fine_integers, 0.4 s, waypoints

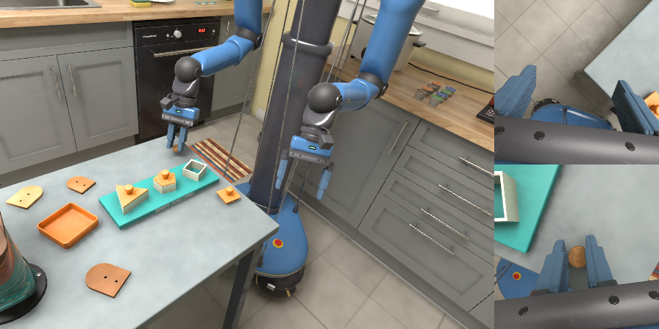R 341 -230 42, 35 6 -93, 18 -98 0, 24. L 403 162 114, 45 9 -89, 20 -98 0, 94. Camera 1006 183 610, -76 -21 -61, -38 91 16
34060,-23016,4237,-30459,-2733,-5612,2383,40323,16180,11436,-29937,-3088,-7224,9400

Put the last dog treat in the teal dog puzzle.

35816,-20102,9111,-29925,-5006,-5542,2307,40333,16187,11434,-29939,-3088,-7224,9400
